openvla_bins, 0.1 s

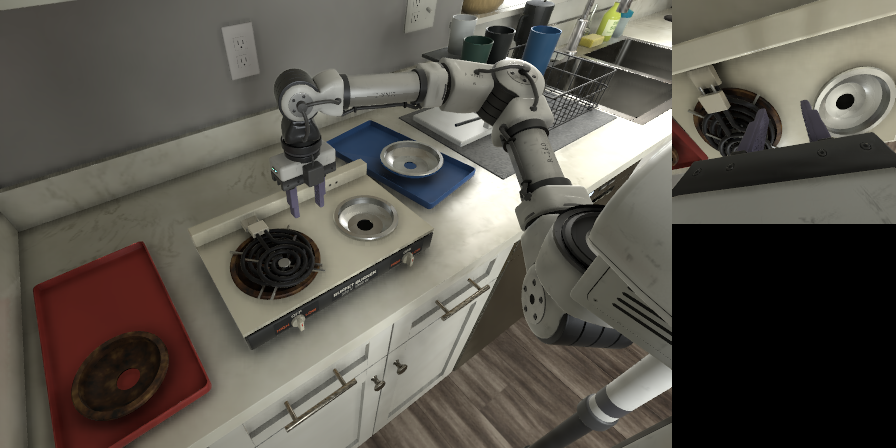R -57 -37 711, 2 73 68, 83 -39 40, 46. Base. Camera 585, -1 -72 -69

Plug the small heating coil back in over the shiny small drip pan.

114 132 124 129 128 127 106 128 128 128
